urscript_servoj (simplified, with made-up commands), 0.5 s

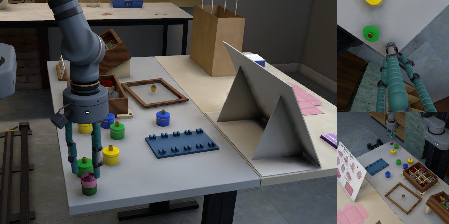R joints 92 -60 33 123 -7 27 -124, 324 -326 877, 1 -1 -100, 100 -8 1, 51. Torso joints 773. Base. Camera 231 -1197 1435, 28 86 -42, 96 -29 5
servoj([1.6065, -1.0501, 0.5819, 2.1389, -0.1296, 0.4716, -2.1615])
rq_move(154)
set_torso([0.773])
set_base([0.000, 0.000, 0.0000])

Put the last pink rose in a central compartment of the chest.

servoj([1.6110, -1.0579, 0.6206, 2.1481, -0.1177, 0.4163, -2.1412])
